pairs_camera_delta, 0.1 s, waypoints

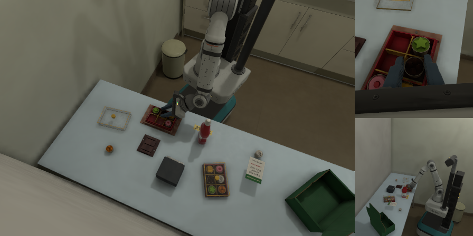R -70 -30 1008, -80 25 55, 3 -89 46, 33. Base. Camera 1618, 3 -47 -88

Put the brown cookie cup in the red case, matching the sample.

position x=+0 y=+0 z=+0 rotation rx=+0.1 ry=-0.3 rz=-0.6 grip=+7 | base forward=+0 left=+0 turn_left=+0.0
